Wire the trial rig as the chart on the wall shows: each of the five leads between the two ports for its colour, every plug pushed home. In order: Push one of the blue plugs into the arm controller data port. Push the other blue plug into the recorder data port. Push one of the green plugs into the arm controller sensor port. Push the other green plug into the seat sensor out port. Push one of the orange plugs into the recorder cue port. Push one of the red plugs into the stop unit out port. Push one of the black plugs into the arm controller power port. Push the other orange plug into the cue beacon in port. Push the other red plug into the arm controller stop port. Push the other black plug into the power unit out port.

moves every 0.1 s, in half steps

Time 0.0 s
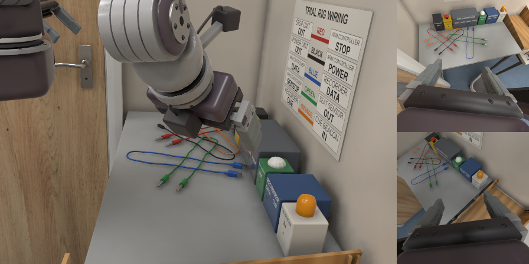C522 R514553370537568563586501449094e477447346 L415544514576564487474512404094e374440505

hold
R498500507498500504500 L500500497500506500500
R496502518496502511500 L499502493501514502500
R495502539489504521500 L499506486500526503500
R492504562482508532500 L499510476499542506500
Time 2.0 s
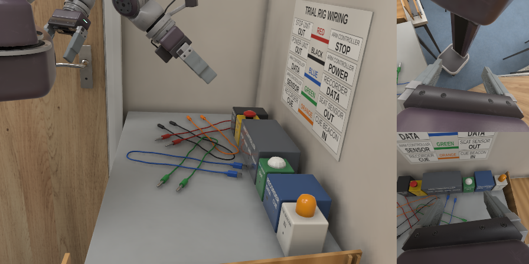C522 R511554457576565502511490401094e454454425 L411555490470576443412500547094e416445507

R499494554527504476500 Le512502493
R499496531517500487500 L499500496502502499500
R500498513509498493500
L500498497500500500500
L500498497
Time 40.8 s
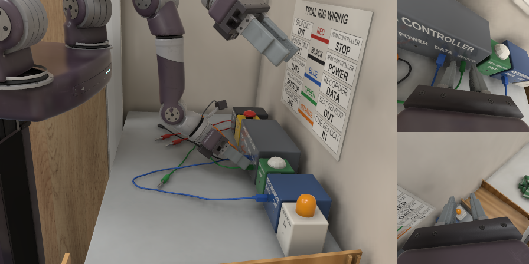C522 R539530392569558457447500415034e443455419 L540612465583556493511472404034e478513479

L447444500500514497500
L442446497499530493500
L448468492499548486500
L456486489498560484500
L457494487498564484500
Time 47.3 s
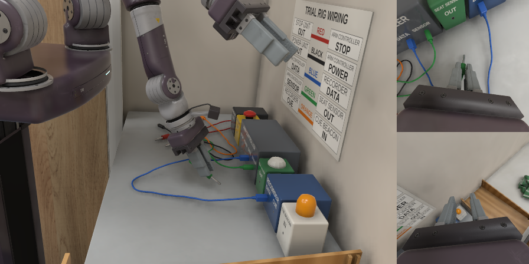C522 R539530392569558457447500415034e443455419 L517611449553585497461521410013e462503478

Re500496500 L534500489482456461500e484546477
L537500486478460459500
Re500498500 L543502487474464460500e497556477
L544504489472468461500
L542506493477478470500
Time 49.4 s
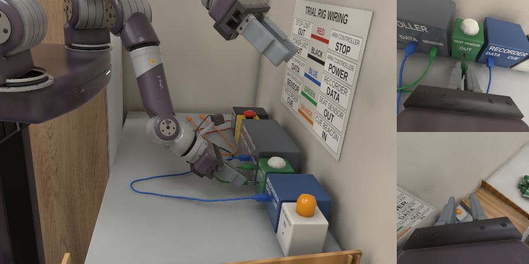C522 R539530392569558457447500415034e443455419 L537613445583555508509500400013e464524471

L512498503
L507498502500500500500
hold
hold
hold
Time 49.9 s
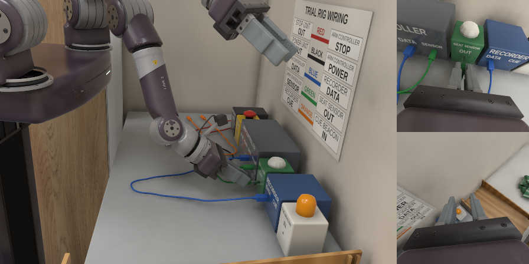C522 R539530392569557457447500415034e443455419 L539613445584554508510500401013e465525470

L504498502
L510498503
L515498503
L524498504
L529498505
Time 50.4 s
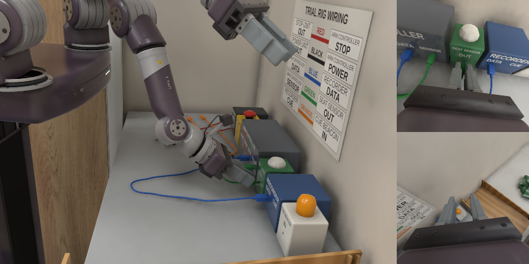C522 R539530392570557457447500415034e443455419 L542613446583555508510500400013e467526471

L531498504
L532498503
L526498505
L520498503
hold
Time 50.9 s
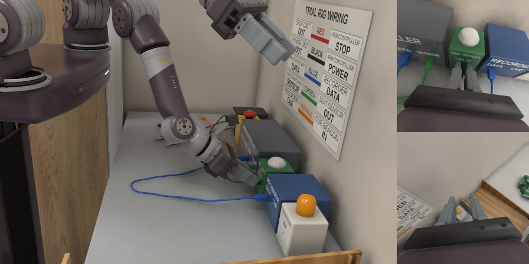C522 R538530392570557457447500415034e443455419 L545613446583556508510500400013e469526471

hold
hold
L512498503
L507498502
L501498502
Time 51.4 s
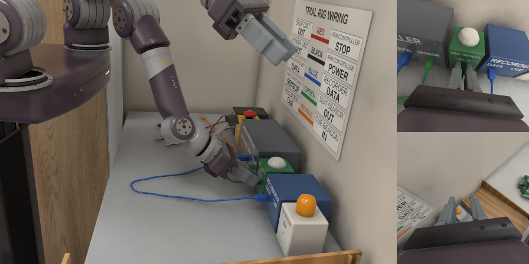C522 R539530392570557457447500415034e443455419 L545613446583555508510500400013e468526471

L496498501
L494498502
hold
hold
L494498502500500500521
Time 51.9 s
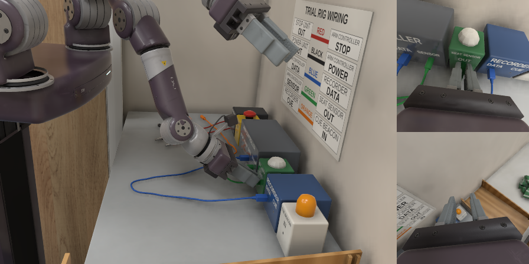C522 R539530392569558457447500415034e443455419 L545613446583554508510500400013e468526471

hold
hold
hold
L494490502500498500500
L486478505
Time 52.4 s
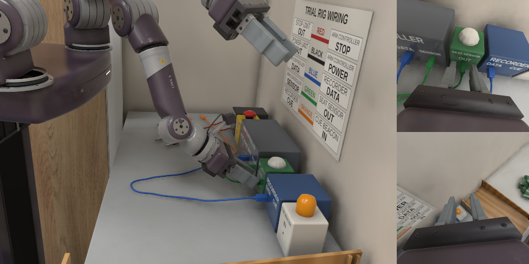C522 R539530392569558457447500415034e443455419 L544612446583555509510500401034e467525471

L475456520498492501500
L463430544498482501500
L458416570497472502500
L461414593498464504500
L467422611499458506500
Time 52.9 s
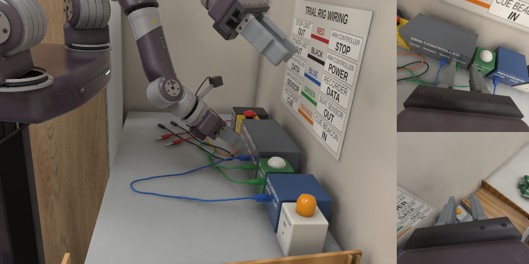C522 R539530392569558457447500415034e443455419 L533592463578557525532498405034e461506477

L471432623498452507500e497422535
Re497502500 L473446632496450505500e507430535
L475458635498450504500e508450539
L475470641498446504500
L475482641496446505500
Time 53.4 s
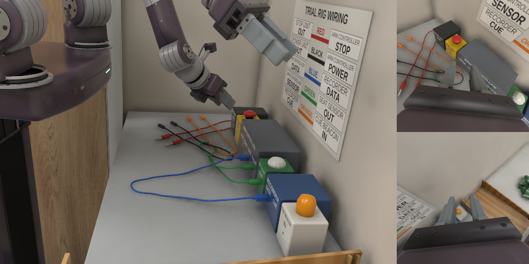C522 R539530392570557457447500415034e443455419 L527581500557563554571496430034e461489489

L475494641496446505500
L475502638498446504500
L472514638498446504500
L470524634495446504500
L471536629495448504500
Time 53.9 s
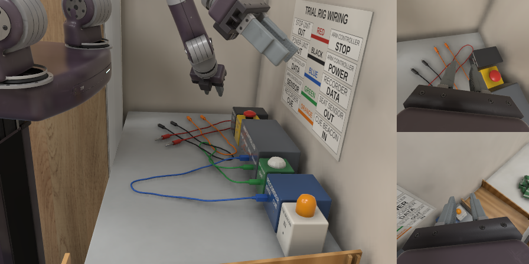C522 R539530392570557457447500415034e443455419 L520585537522568570596497473034e469488503

L473548625497448502500
L478562616498452501500
L482576607498456501500
L486584597497460500500
L490588581497466500500
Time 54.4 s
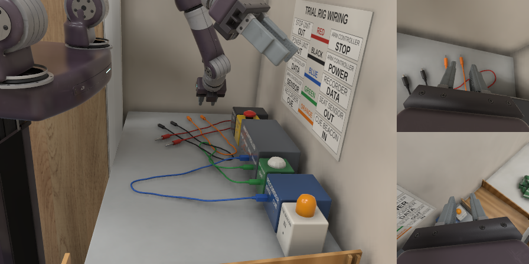C522 R539530392570557457447500415034e443455419 L516605567490570570599500515034e484505519

L492574559497476500500
L494552538499488498500
L496530518502496499500
hold
L497500500499500498500
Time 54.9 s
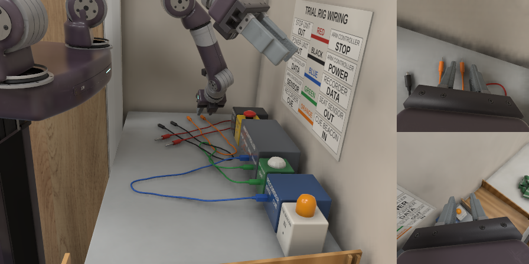C522 R539530392570557457447500415034e443455419 L515615574483571569597500524034e488517526

L499498498499500498500
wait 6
L499498498
hold
hold
L497504502
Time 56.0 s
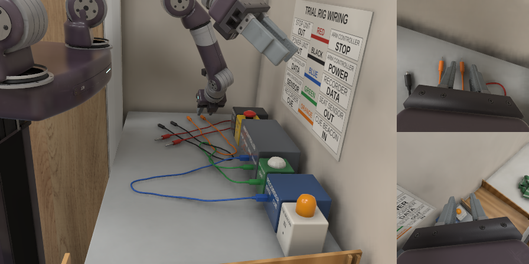C522 R539530392569557457447500415034e443455419 L515615574483571569597500524034e488517526

L496510508
L497516510
L496522508
L496518505
L498508501
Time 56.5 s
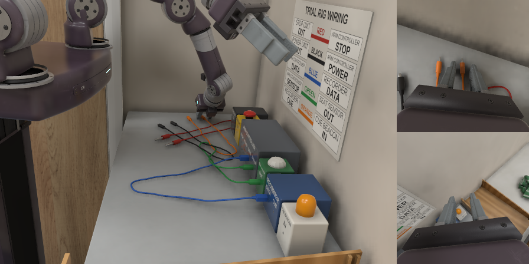C522 R539530392569557457447500415034e443455419 L515620576483571569597500524034e489521528

L499502498
hold
hold
hold
L497500500500500500466
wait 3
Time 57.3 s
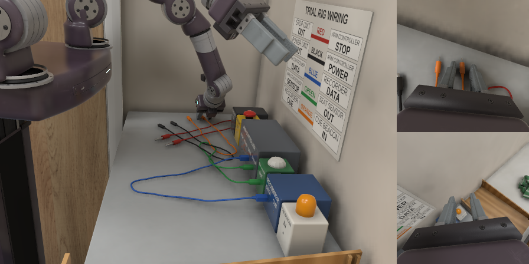C522 R539530392569557457447500415034e443455419 L515621576483571569597500524034e489522527

hold
hold
hold
hold
hold
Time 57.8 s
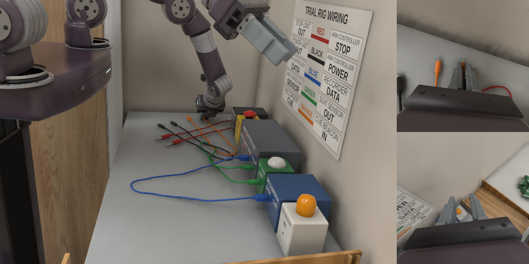C522 R539530392569557457447500415034e443455419 L515621576483571569597500524011e489522527

hold
hold
L496484495500502500500
L497466482500506500500
L496448452500514497500e475452464
L493440419502524496500
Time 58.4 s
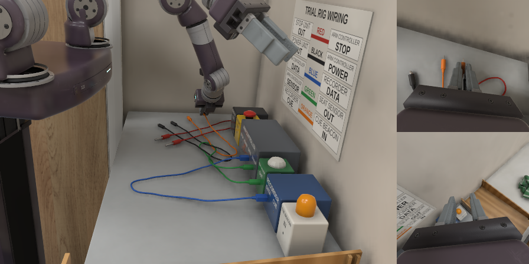C522 R539530393569557457447499415034e443454419 L515613568491571570599498515011e486515524

L494444394501534494500
L494456378499538493500
L497466371499540493500
L500476369498542494500
L503482366498542494500
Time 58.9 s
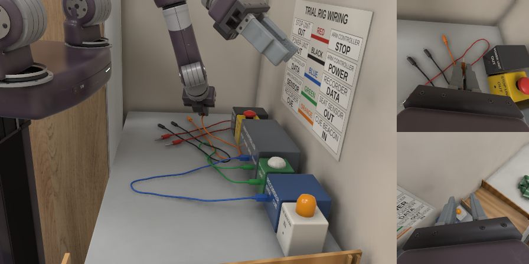C522 R539530392569558457447500415034e443454419 L514603534522570568597491478010e473501504

L506486364497542492500
L508490363495542494500
L508492363495544494500
L510494363495544494500
L511498360494546495500
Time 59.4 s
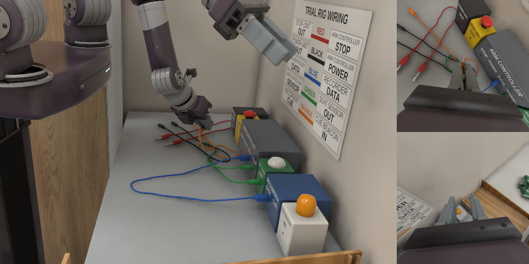C522 R539530392569557457447500415034e443454419 L516600496551569551580484442010e463499487

L512500359494546495500
L514500358494544495500
L517502358492544496500
L520504359492546496500
Re500502500 L524508358493546498500e505516451
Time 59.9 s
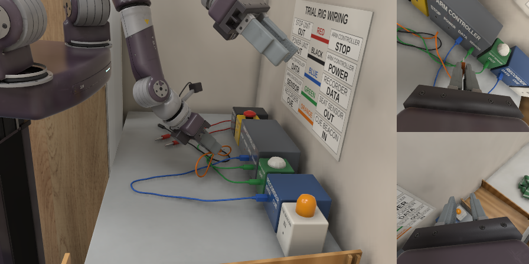C522 R539530392569557457447500415034e443454419 L521601458569568523549478416010e458503475

L527510358493546498500
L531516360493546498500
L537520365492544499500
L546526376492542499500
L551532392493538498500
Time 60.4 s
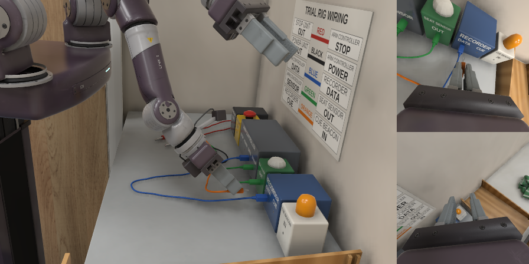C522 R539530392570557457447500415034e443454419 L532608422573568492514474404011e463514463

L545528430494526499500
L534522466496514498500
L522512486497508500500
L509504495
L504500499
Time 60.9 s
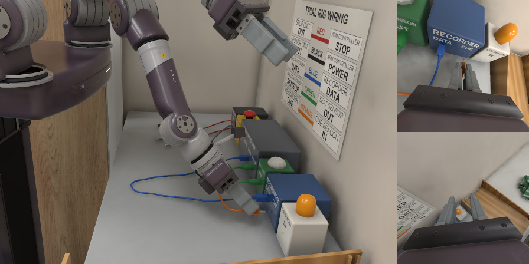C522 R539530392570557457447500415034e443454419 L539612414572568484504473404011e468523461

hold
hold
hold
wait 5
L498498504
hold
